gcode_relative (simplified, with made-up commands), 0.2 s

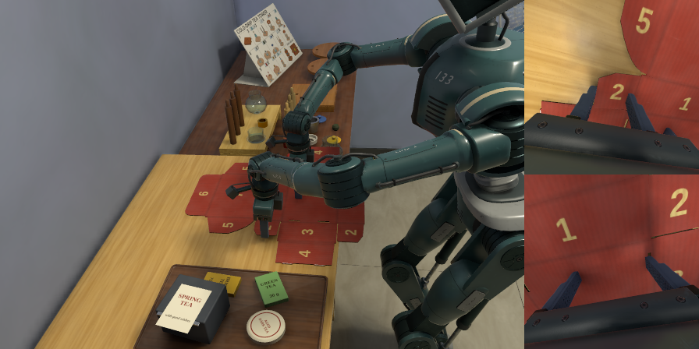R 446 -148 15, 1 0 -100, -8 -100 0, 110. L 537 55 27, 7 -10 -99, -9 -99 9, 51. Base. Camera 404 1023 878, 11 -81 -57, -99 -6 -10

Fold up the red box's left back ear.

T2 G91 G1 X-0.3 Y-4.9 Z16.7 A-1.7 B0.1 C-0.4 S49.6
